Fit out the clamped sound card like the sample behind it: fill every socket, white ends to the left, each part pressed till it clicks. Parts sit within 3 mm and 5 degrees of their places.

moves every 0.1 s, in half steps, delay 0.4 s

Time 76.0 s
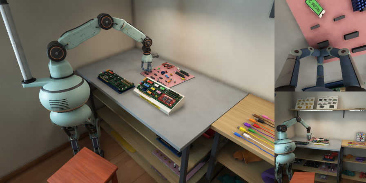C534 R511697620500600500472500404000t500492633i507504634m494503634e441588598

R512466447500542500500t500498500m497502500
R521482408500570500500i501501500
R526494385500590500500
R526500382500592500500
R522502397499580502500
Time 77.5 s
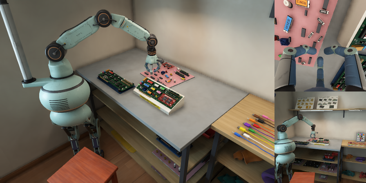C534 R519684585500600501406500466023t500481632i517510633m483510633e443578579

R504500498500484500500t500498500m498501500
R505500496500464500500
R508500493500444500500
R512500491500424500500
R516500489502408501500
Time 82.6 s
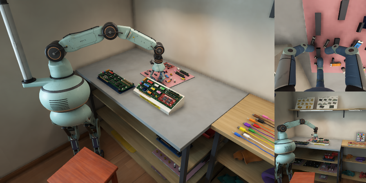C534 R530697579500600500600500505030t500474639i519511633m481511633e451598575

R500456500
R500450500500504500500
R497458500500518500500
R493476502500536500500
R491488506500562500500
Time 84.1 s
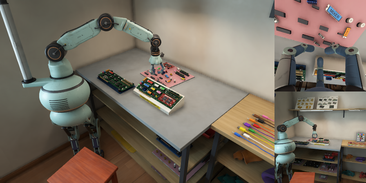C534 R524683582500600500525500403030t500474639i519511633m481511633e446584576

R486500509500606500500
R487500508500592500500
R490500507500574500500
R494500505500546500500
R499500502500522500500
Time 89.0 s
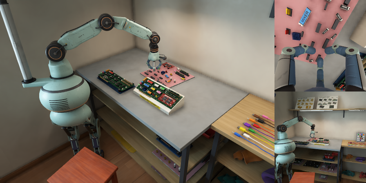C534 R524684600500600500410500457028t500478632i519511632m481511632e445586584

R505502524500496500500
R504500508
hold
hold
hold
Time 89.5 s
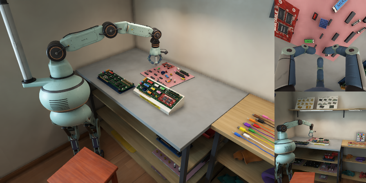C534 R527684620500600500416499446028t500478632i519511632m481511632e447601594

Rt500496506
hold
hold
Rt500499502
hold
hold
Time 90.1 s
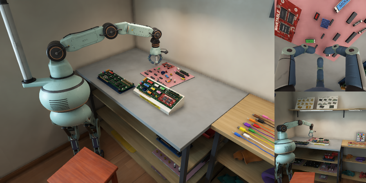C534 R528684621500600500416500446029t500476636i519511632m481511632e447603594

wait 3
R504510498
R508522496
R512532494501500498500
R514538495
R511538496501500498500
R508534496501500498500
R504526498
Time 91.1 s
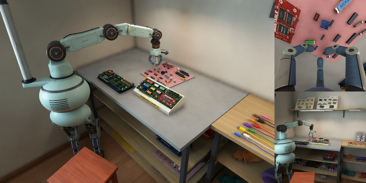C534 R529686621500600500416499446031t500474639i519511632m481511632e448606594

R501518498
R500512500
R500506500
R494504501
R489502502499500502500
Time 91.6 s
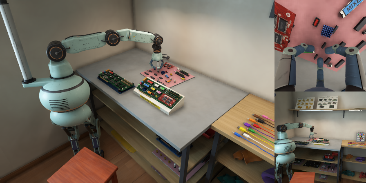C534 R531695619501600501416501446031t500474639i519511632m481511632e449615593

R488498503
R486500502
R486500502t500501498
R486500502t500500499
R492498501t500500501
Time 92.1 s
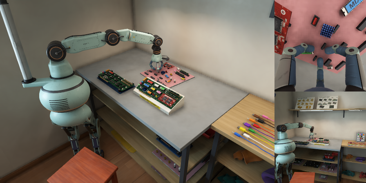C534 R530697620500600500416501446031t500474639i519511632m481511632e449614593

Rt500500501
R503494500
R506488499
R503478500
R500468500t500499500
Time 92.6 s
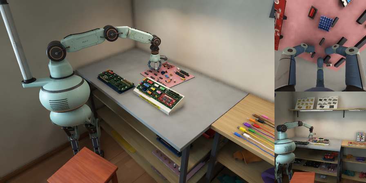C534 R526697620500600500416500446031t500474639i519511632m481511632e448607595

R500456500
R500450500500496500500
R502460501500480500500
R503474502499462502500
R508488506499436502500
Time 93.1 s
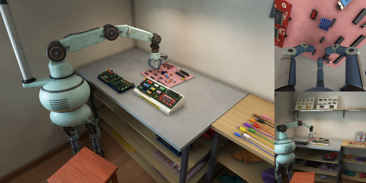C534 R527692620500600500416500446031t500474639i519511632m481511632e447605594

R508498509502412501500
R508502509502396501500
R510500510500390500500
R510502510500390497500
R510500510501390496500
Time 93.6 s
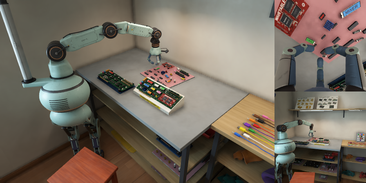C534 R528683621500600500435500424031t500473639i519511632m481511632e447603594

R508500509501404496500
R505500506501424496500
R505500504500454497500
R503500502501478498500
R500502500500490500500
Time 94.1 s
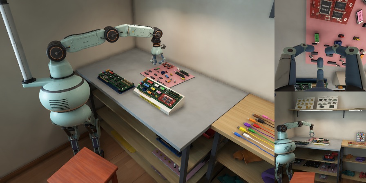C534 R531683623502600500530500405031t500473639i519511632m481511632e448609594

hold
R500500500
hold
hold
hold
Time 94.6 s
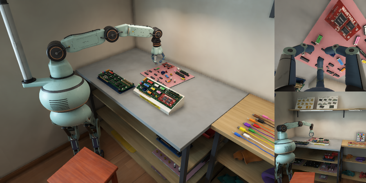C534 R532683624504600501566499425031t500473639i519511632m481511632e448609595

R502512504501498498500t500504493
R501524508502498497500
R502534511501496496500t500503495
R506538512501494496500
R504542511501496496500
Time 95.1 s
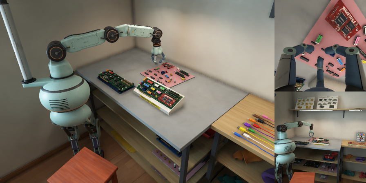C534 R532683624504600501566498425031t500473639i519511632m481511632e448610595

R502538507502498497500
R502528504
R500522500
R500514500
R500506500
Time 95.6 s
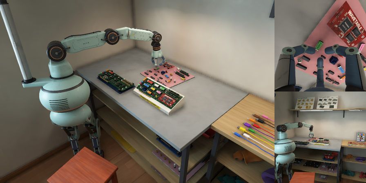C534 R533693627507600502568497427028t500477632i519511632m481511632e448614596

R500502500
hold
hold
Rt500504500i496498500m504498500
R500502500
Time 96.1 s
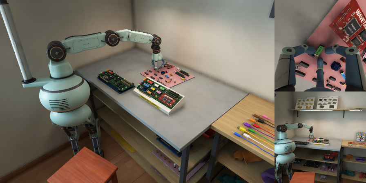C534 R533698627508600503569497427028t500477632i519511632m481511632e448617596

Rt500504500i496498500m504498500
Rt500504500i496498500m504498500
Ri496498500m504498500
Rt500498500i496498500m499500500
Ri496498500
Ri496497500
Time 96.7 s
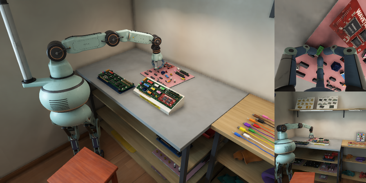C534 R533698627508600503569497427020t500482632i515509632m485509633e448617596

Ri496497500
Ri496497500
Ri495498500
Rt500502499i499500499m501499499
Rt500503499i499499498m503498498
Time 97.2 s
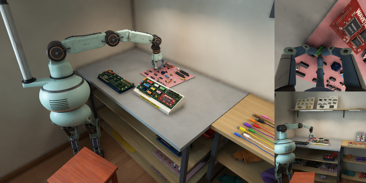C534 R533698627508600503569497427016t500480633i509505633m484509633e448617596

hold
Rm502499499
Rt500504501i498499501m503499501
Rt500504501
Rt500505500m503498501
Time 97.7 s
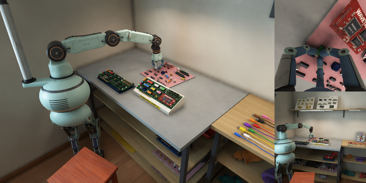C534 R533698627508600503569497427011t500482632i505503631m486508631e448617596

Rt500505501m504498501
Rt500505500m504498500
Rt500505500m504497500
Rt500505500m505497500
Rt500505500
Rt500502498i497498498m503498498
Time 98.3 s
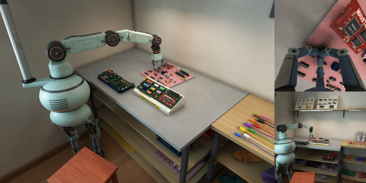C534 R533698627508600503569497427002t500489633i504502632m490506633e448617596

Rt500503497i496497497m504498497
hold
hold
hold
R500486500t500502499i498498498m503499498
R500470500t500496499i504501499m498502499
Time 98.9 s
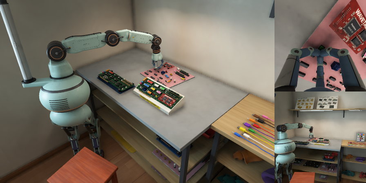C534 R533698627508600503569497427000t500492633i505504633m493504633e448617596

R500450500t500490500i510505499m492505499
R497442500499504502500t500489500i512506499m491505499
R488446496497516508500i509505500
R476460492496530512500
R460480487497550510500
R443494483500566507500
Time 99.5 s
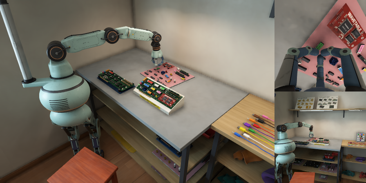C534 R533690627508600503568497427011t500485633i511506632m488507632e448612596

R431498479499578504500
R426498475499586502500
R432500477500580500500
R443500483499566502500
R463502490499544502500
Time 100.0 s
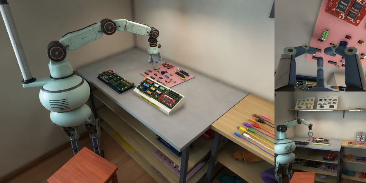C534 R522683624500600501531500405024t500480633i517510632m483510632e445597597

R482502494499522502500
R492500497499508502500
hold
R500500500500500500500
hold
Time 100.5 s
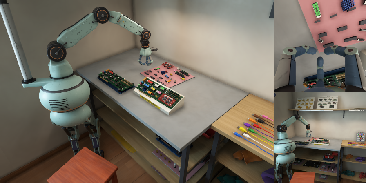C534 R508683620500600500473500404024t500480633i517510632m483510632e436577597

hold
R504512501
R509524504
R514534505
R515540504500502500500
R512540504
R508538503
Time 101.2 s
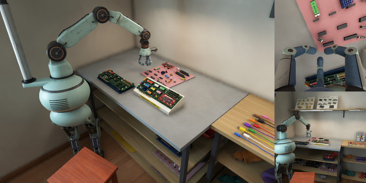C534 R508684619500600500471500404024t500480633i517510632m483510632e436577597

R504530501
R503520500
R500512500
R498508499
hold
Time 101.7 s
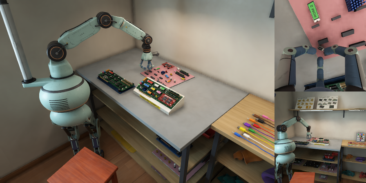C534 R511694620500600500470500405024t500480633i517510632m483510632e440586598

hold
hold
Rt500506499i496498500m504498500
hold
Rt500505499i496498500m504498500
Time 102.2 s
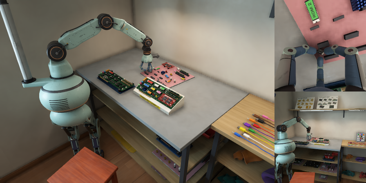C534 R511698620500600500470500405024t500480633i517510632m483510632e441588598

Rt500504500i496498500m504498500
Ri496498500m504498500
Rt500504500i496498500m504497500
Rt500504500i496498500m504497500
Rt500504500i496498500m504497500
Rt500504500i496497500m504498500
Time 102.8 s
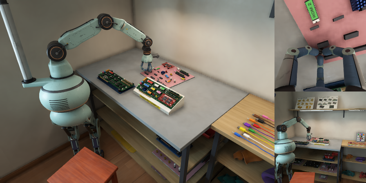C534 R511698620500600500470500405011t500487632i512507632m488507632e441588598

Rt500504500i496497500m504498500
Rt500501500i499499499m502499499
Rt500503498i496498497m504497497
Rm505497497
hold
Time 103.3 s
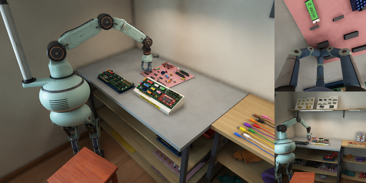C534 R511698620500600500470500405000t500493633i507504633m493504634e441588598

hold
R502486501t500502498i497498498m503498497
R502470501t500496499i502501499m497501498
R500452500t500490500i508504499m491505499
R500444493500504500500t500489501i510505500m490506500
R506450472500522500500t500492500
R511466446500542500500
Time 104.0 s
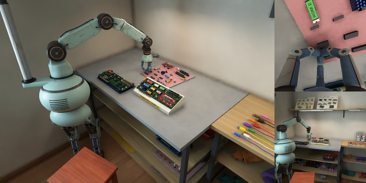C534 R511697620500600500470500405000t500493633i507504633m494504634e441588598

R520482410500568500500i501501500
R526494385500588500500
R525500384500590500500
R521502396500578500500
R513500432499552502500
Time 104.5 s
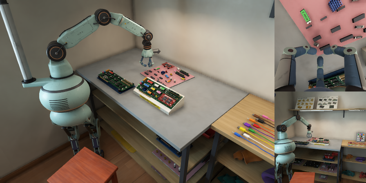C534 R512684614500600500454500411022t500481633i517509633m484509633e439579594

R507500468499526502500
R504500488498510499500
hold
hold
hold
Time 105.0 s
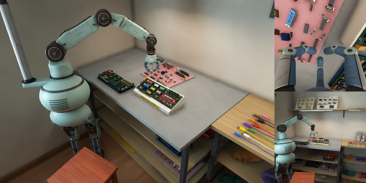C534 R518684587500600501407500462023t500480632i517509633m483510633e443578580

R502512497
R505524494
R509534492
R510540490
R509540492
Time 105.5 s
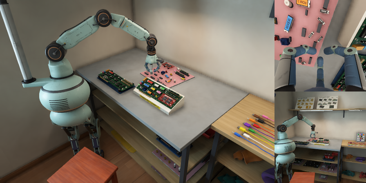C534 R519684585500600500406500466023t500480632i517509633m483510633e443578579

R506536495500500500500
R502530497
R501520498
R500514500
R500508500
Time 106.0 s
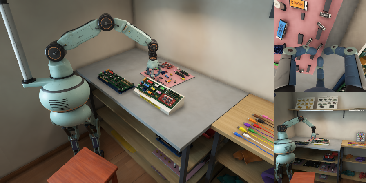C534 R521693583500600500406500466023t500480632i517509633m483510633e446585578

hold
hold
hold
Rt500505500i496498500m505497499
hold
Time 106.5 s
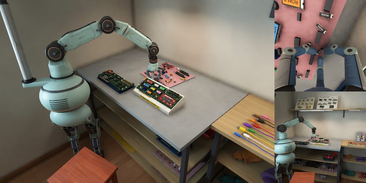C534 R521698583500600500406500466023t500480632i517509633m483510633e448588578

Rt500505500i496498500m505497500
Rt500504500i496498500m504498500
Rt500504500i496497500m504498500
Rt500504500i496497500m504498500
Rt500504500i496497500m504497500
Rt500504500i495498500m504497500
Rt500504500i495498500m504497500
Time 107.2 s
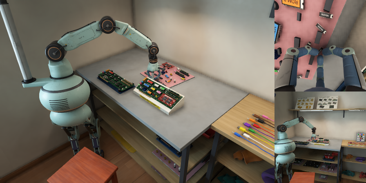C534 R521698583500600500406500466011t500486632i512507633m489507633e448588578

Ri498499499m502499499
Rt500502498i496498497m504498497
Rt500503498
hold
hold
R500486500t500501499i497498498m503499498
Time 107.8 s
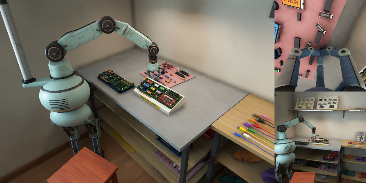C534 R521698583500600500406500466000t500492633i507504633m493504633e448588578

R499468502t500495500i503502499m497502499
R499452502t500490500i508505499m492505499
R499444504500498500500t500489501i510506500m490506500
R494448518500486500500t500492500m492505500
R485462536499472502500i504502500
R477480565499454502500m498501500
R470494587500438500500
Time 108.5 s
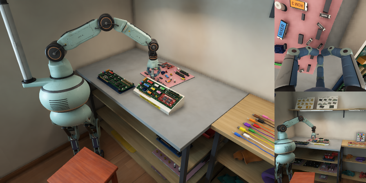C534 R521690583500600500406500466011t500485633i511507632m489506632e446584578

R463500600502426501500
R462500601502424501500
R465502591500434500500
R473500572500448500500
R484498545502466501500
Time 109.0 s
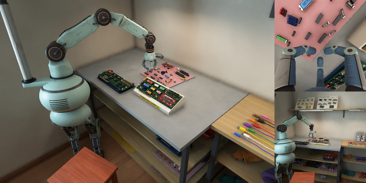C534 R515683599500600500427500431024t500480633i517510633m483510633e441578585

R493500522502484501500
hold
R499500502500498500500
hold
hold
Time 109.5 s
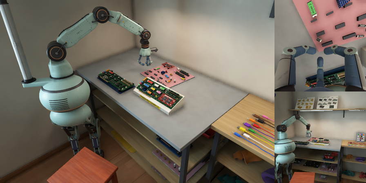C534 R508683619500600500469500405024t500480633i517510633m483510633e436576596

hold
R504512501
R509524504
R514534505
R514540505500498500500
R510542503
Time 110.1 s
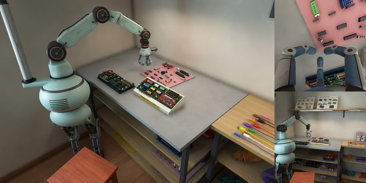C534 R508683619500600500470500405024t500480633i517510633m483510633e436577597

R506538502
R504530501
R502520501
R500514500
R500506500
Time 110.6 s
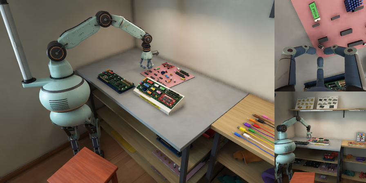C534 R511692620500600500471500404024t500480633i517510633m483510633e440585598

hold
hold
Rt500506500i496498500m504498500
R500502500
Rt500505500i496498500m504497500
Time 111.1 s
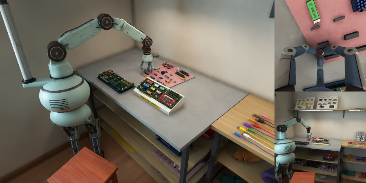C534 R511698620500600500471500404024t500480633i517510633m483510633e441588598

R500500500t500504500i496497500m504497500
Rt500504500i496497500m504497500
Rt500504500i496497500m505498500
Rt500505500i495498500m505498500
Rt500505500i495498500m505498500
Rt500505500i495498500m505497500
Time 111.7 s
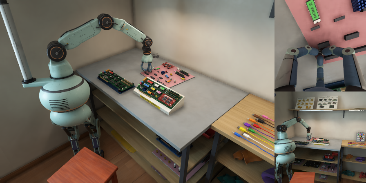C534 R511698621500600500471500404012t500486633i512507633m487507633e441588598

Rt500502499i498499498m502498498
Rt500504497i495497496m505497496
Ri494496496
hold
hold
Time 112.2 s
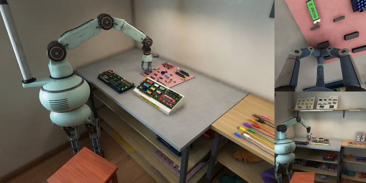C534 R511698620500600500471500404000t500493634i507504634m493504634e441588598

R500486500t500503498i496497497m504497497
R500468500t500497499i502501498m498501498
R500452497t500490500i508504499m492504499
R500444493500504500500t500488501i510506500m490506500
R508452473500522500500t500492500
R512466447500542500500
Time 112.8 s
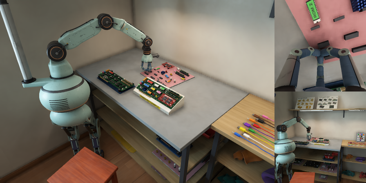C534 R511697620500600500471500404000t500493633i507504634m493504633e441588598

R520482410500570500500t500499499
R525494384500590500500
R524500381500592500500
R521500401500578500500
R515500434500554500500
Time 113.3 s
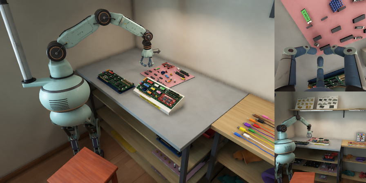C534 R512684614500600500456500410022t500481633i516509633m484510633e439579594

R508500466500526500500
R502500487497510500500
R501500496
hold
R500500500500500500500
